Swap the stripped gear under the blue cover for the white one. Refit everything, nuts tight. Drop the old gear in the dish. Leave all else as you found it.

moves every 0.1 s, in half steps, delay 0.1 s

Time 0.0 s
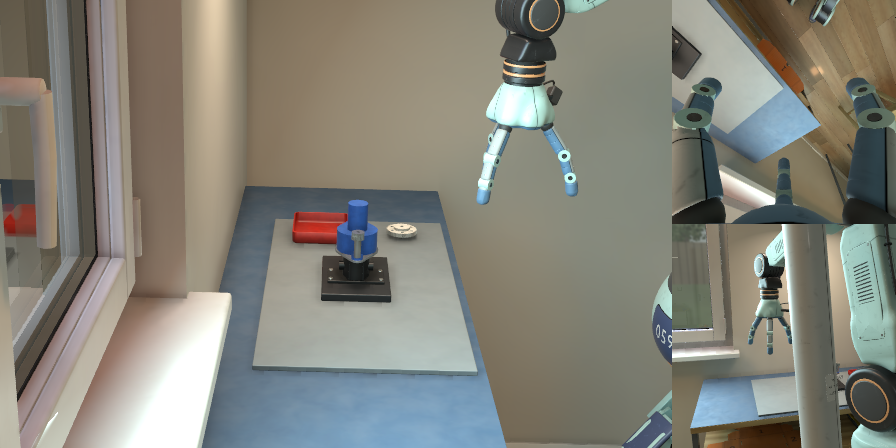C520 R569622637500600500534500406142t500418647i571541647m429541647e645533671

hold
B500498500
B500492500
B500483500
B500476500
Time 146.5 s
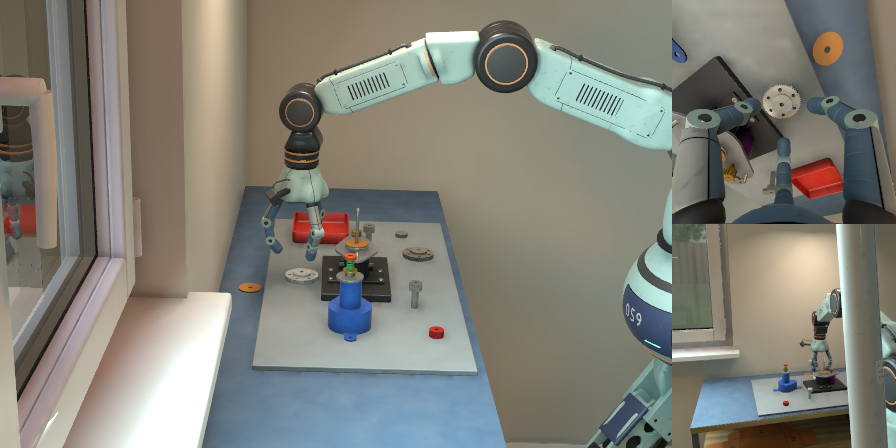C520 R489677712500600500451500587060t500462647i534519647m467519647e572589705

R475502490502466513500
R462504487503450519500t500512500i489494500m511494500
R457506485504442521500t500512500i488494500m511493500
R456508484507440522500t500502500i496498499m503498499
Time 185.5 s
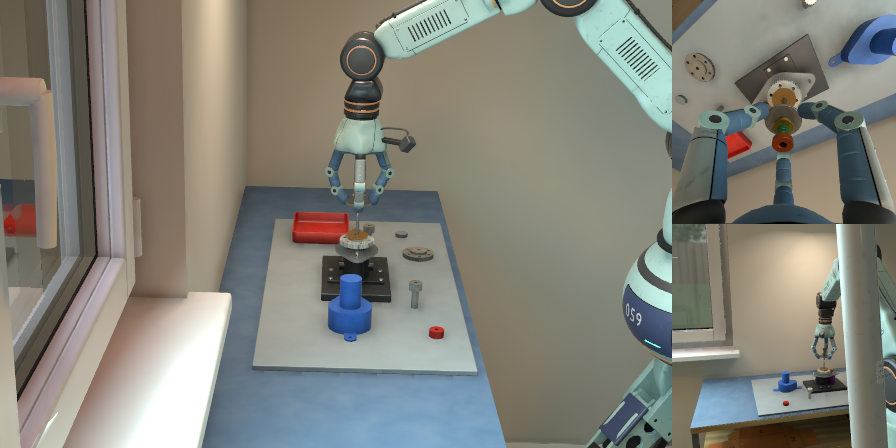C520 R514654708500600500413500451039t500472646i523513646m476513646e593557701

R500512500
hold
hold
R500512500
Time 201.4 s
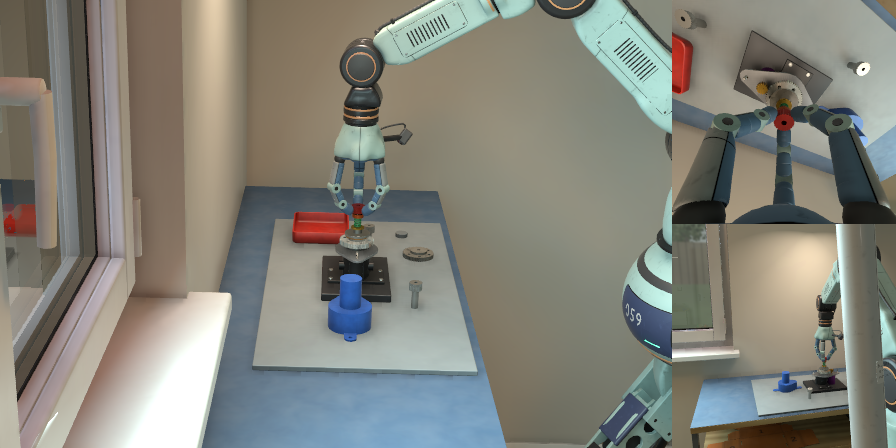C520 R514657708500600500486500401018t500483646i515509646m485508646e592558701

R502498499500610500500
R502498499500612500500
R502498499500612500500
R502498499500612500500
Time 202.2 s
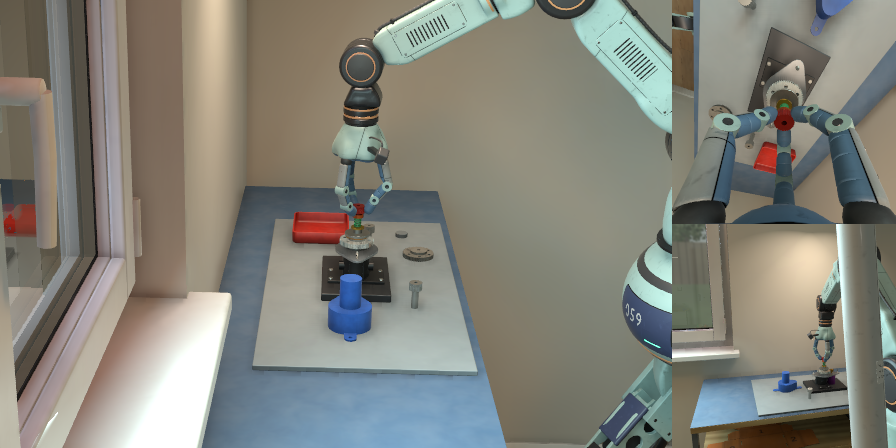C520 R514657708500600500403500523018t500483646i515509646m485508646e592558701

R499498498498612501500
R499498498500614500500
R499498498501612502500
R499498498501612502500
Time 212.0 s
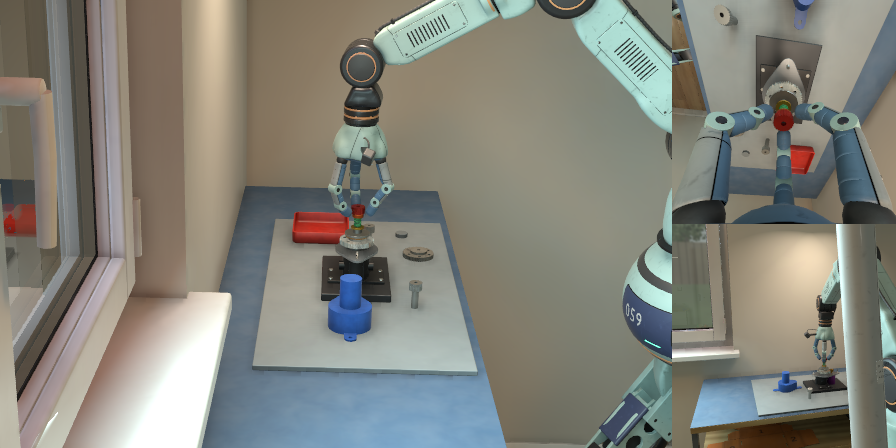C520 R514657708500600500404500529030t500477646i520511647m480511646e592558701

R500500500502390499500
R500500500502388499500
R500500500500388500500
R500500500500388500500
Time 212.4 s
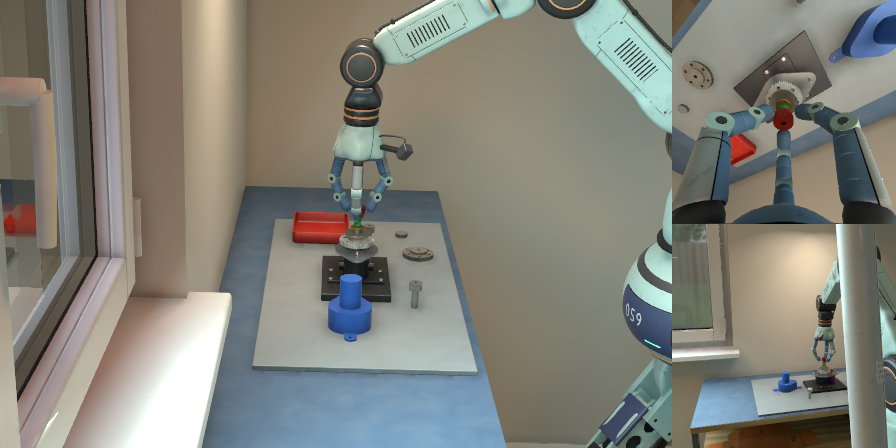C520 R514657708500600500414500449030t500477646i520511647m480511646e592558701

R500500500500388500500
R500500500499388498500
R500500500500390500500
R500500500500388500500
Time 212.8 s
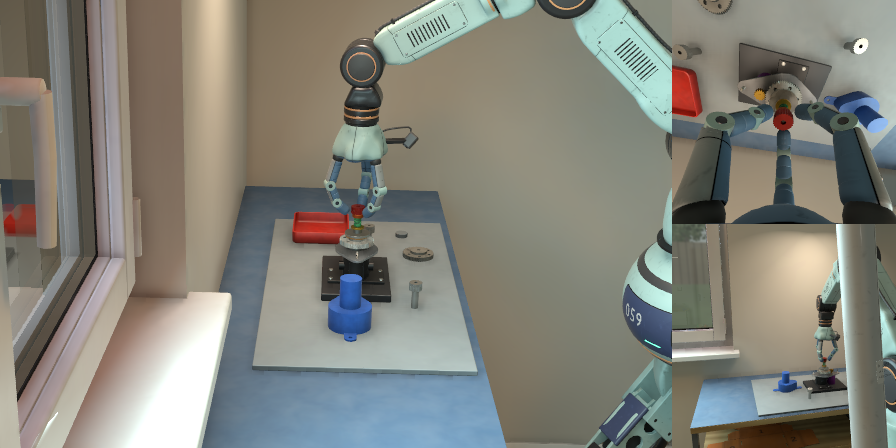C520 R514657708500600500490500401030t500477646i520511647m480511646e592558701

R500500500502388499500
R500500500502390499500
R500500500500388500500t500504500i495497500m504498500
R500500500500386500500
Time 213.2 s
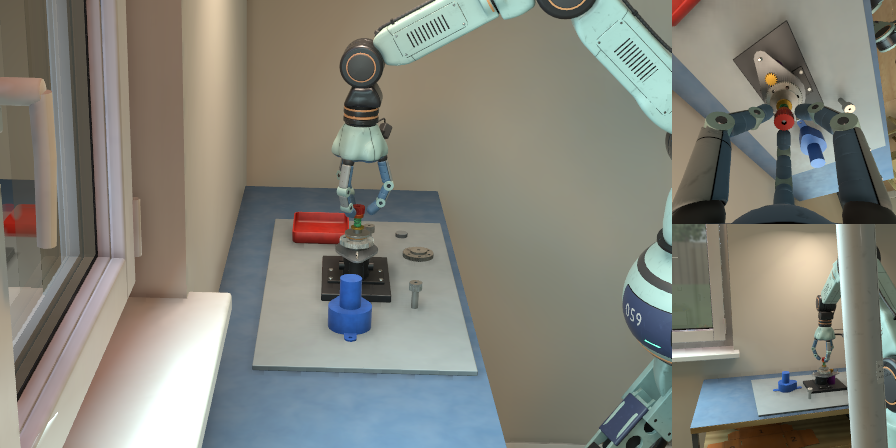C520 R514657708500600500559500419030t500477646i520511647m480511646e592558701

R500500500500396500500t500504500i495497500m504498500
R500500500500436500500t500504500m504498500
R500500500500486500500t500500501i499499499m504498500
R500500500500542500500t500502499i495497498m502499499
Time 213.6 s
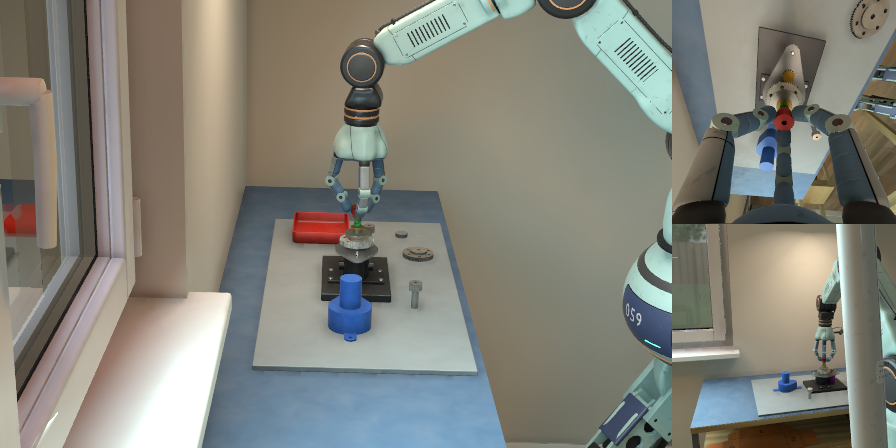C520 R514657708500600500594500465021t500481647i516510648m485509647e592558701

R500500500500588500500t500505497i491494495m506497496
R500500500500608500500t500507497i489494495m507495496
R500500500500612500500t500507497i489495495m508494496
R500500500500612500500t500507497i488495494m508493495
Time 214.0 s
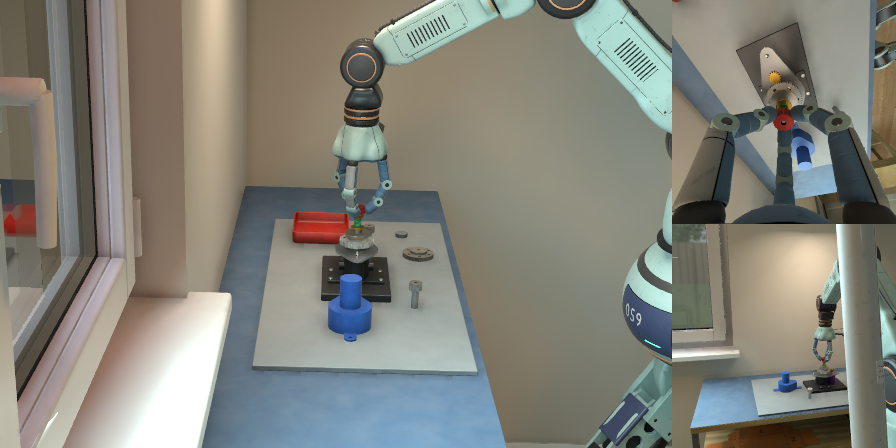C520 R514657708500600500546500411019t500483646i515508647m486509646e592558701

R500500500500610500500i487495494m509493495
R500500500501610502500
R498500501501612502500i488496494
R498498501500612500500t500507497
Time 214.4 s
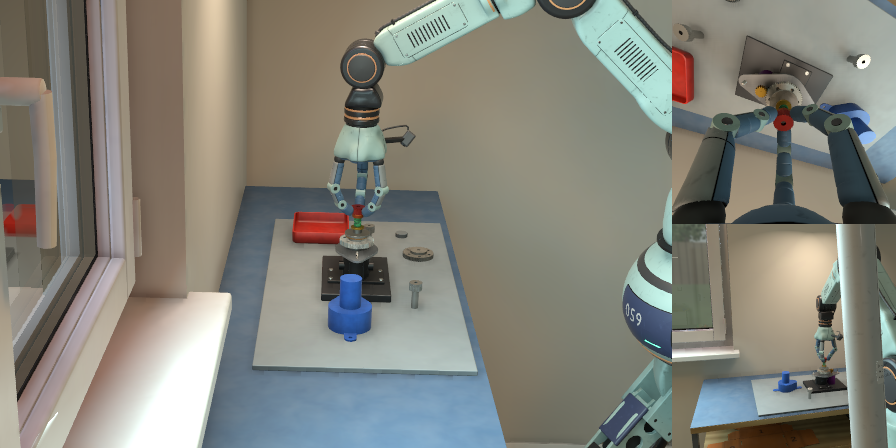C520 R514657708500600500466500406018t500483646i515508647m486509646e592558701

R500498500498612501500
R500500500500614500500
R500500500500612500500
R500498500500610500500
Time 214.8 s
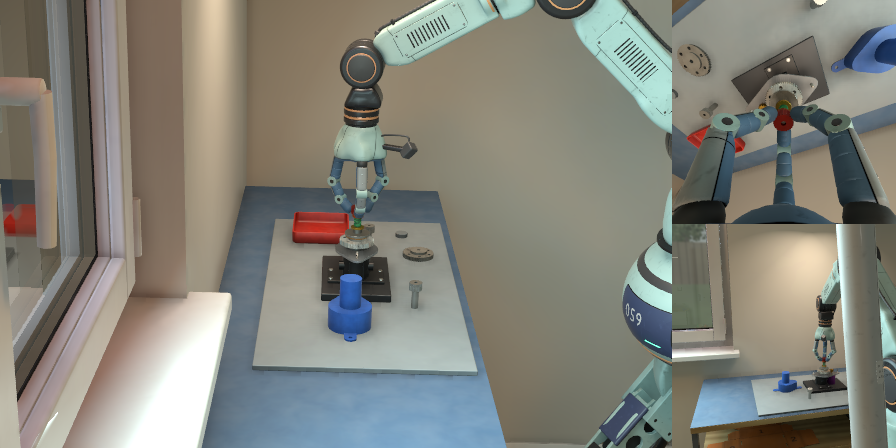C520 R514657708500600500412500453018t500483646i515508646m485509646e592558701

R500498500500612500500
R500500500500612500500
R500500500501612502500
R501498502501612502500
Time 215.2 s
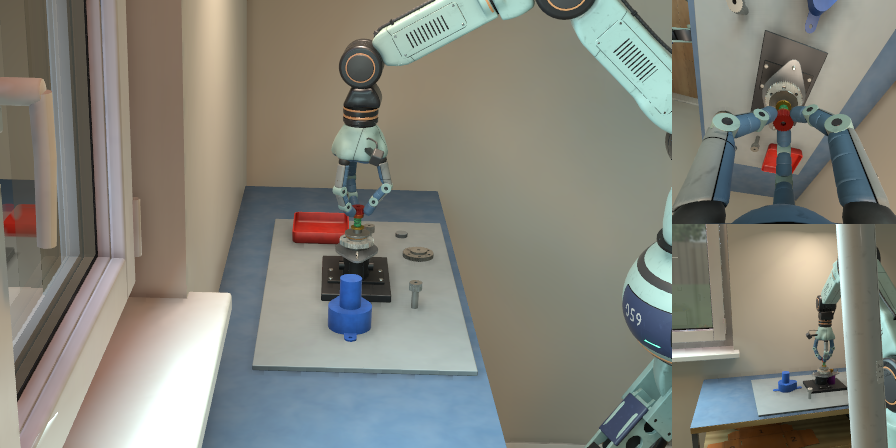C520 R514657708500600500409500542018t500483646i514508646m485508646e592558701

R500498500500612500500
R500500500498612501500
R502500499501612502500i488496495m509492495
R502498499500610500500
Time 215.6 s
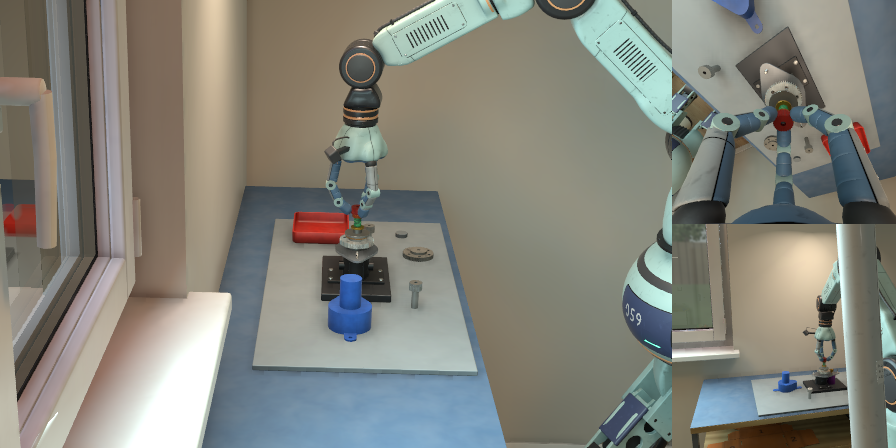C520 R514657708500600500461500592018t500483646i514508646m485508646e592558701

R502498499500610500500
R500500500500612500500
R502500499501614502500
R502500499501612502500
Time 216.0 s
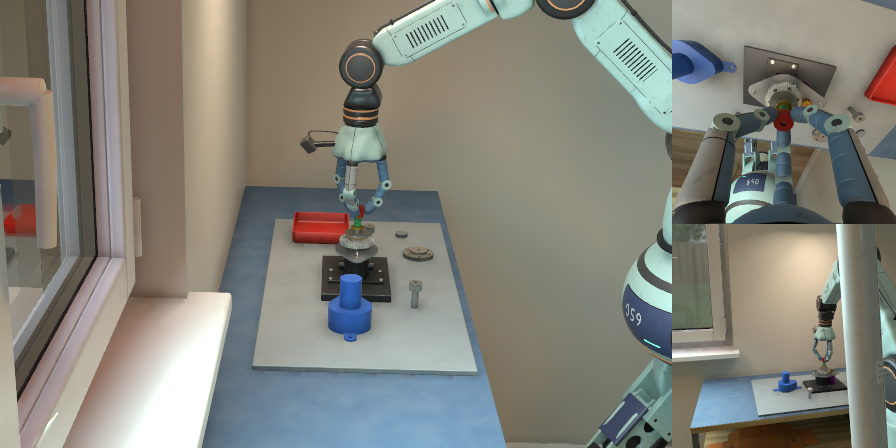C520 R514657708500600500551500586018t500483646i514509647m485508646e592558701

R502500499500612500500
R501500497500610500500
R501500497500604500500
R499498498500564500500
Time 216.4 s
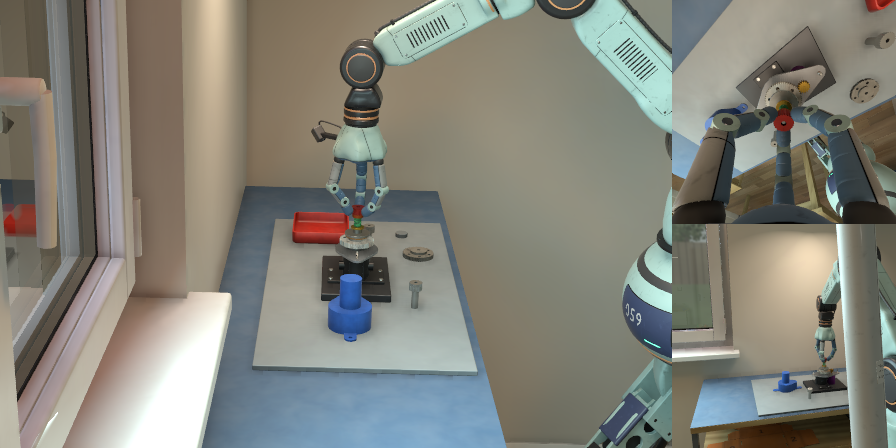C520 R514657708500600500597500523018t500483646i514509647m485508646e592558701

R499500498500524500500
hold
hold
Rt500505497i491496496m508495496
R499498498500492500500t500502499i497499499m503498499
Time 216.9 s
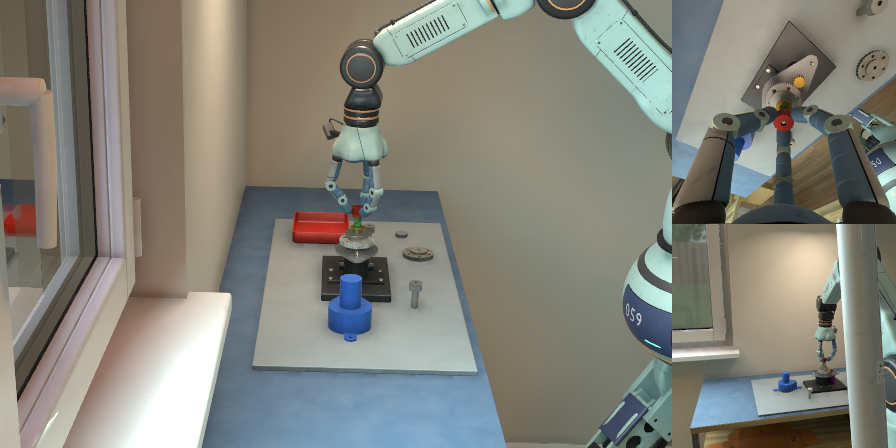C520 R514657708500600500599500512018t500483646i514509647m485508646e592558701

R499498498500452500500t500499500i501501500m499500500
R499500498500410500500t500497500i503502500m497501500
R502500499500392500500t500496500i504502500m497502500
R502500499500386500500
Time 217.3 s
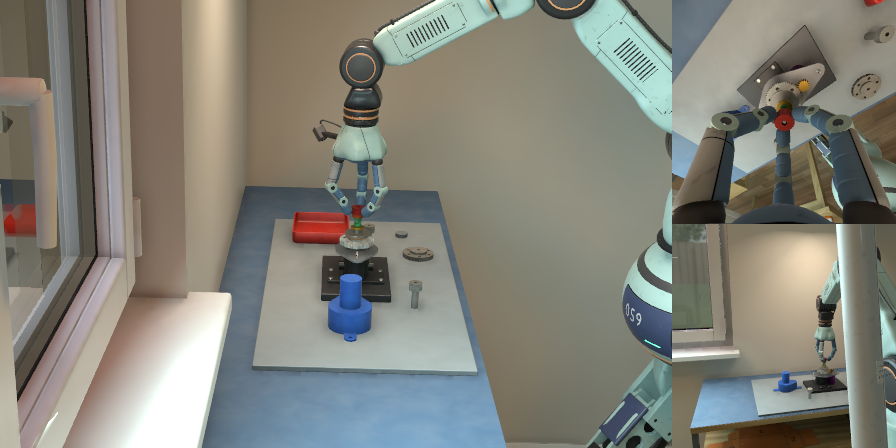C520 R514657708500600500585500553023t500481646i516511647m483509646e592558701

R500500500500386500500i503501500m498502500
R500500500499388498500
R500500500499388498500
R498500501500388500500t500499500
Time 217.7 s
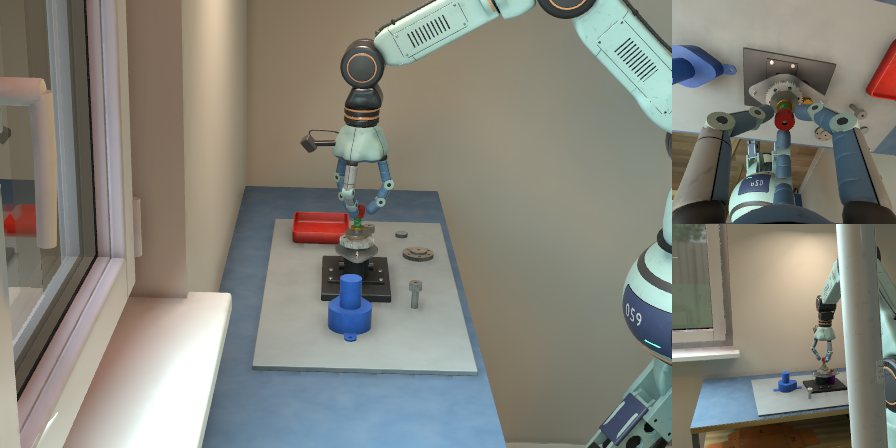C520 R514657708500600500516500599029t500478646i520512647m481511646e592558701

R500500500500386500500
R500500500500388500500
R500500500500386500500
R500500500500386500500
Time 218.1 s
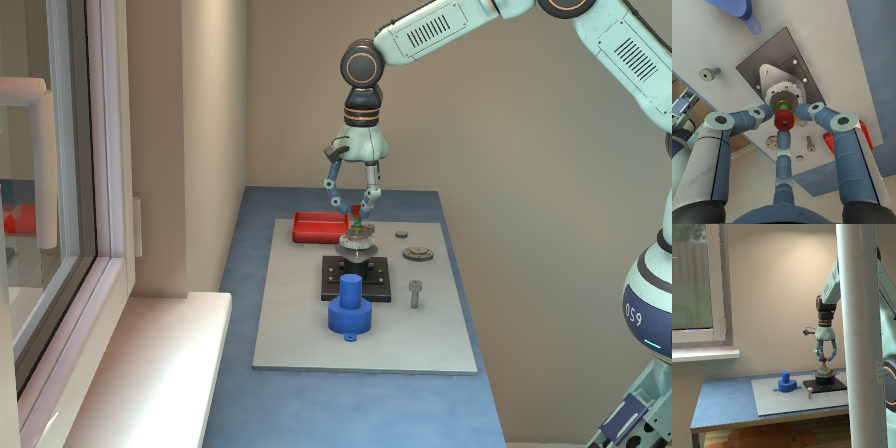C520 R514657708500600500446500584030t500477646i520512647m480511647e592558701

R500500500499388498500
R500500500501386497500
R500502500500386500500
R500500500500386500500
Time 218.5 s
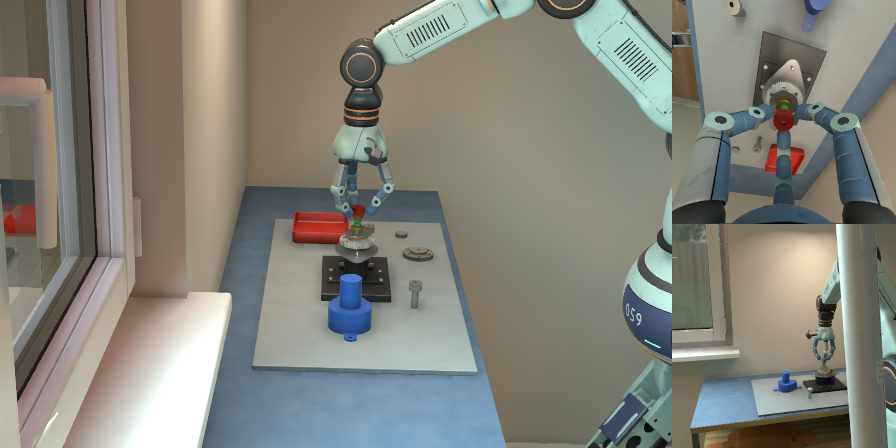C520 R514657708500600500400500504030t500477646i520512647m480511647e592558701

R501500502500390500500
R500500500500388500500
R500500500500386500500
R500500500500388500500
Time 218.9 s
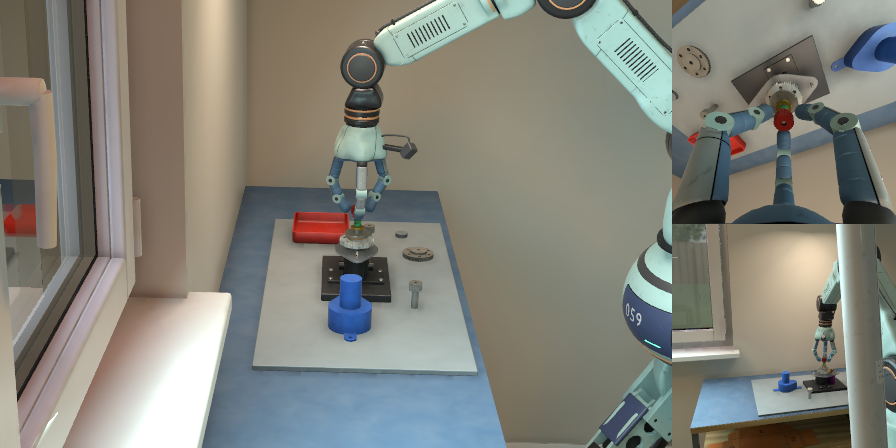C520 R514657708500600500430500429030t500477646i520512647m480511647e592558701

R500500500502388499500
R500500500502388499500
R500500500500386500500
R500500500500388500500t500505500i495496499m504498500
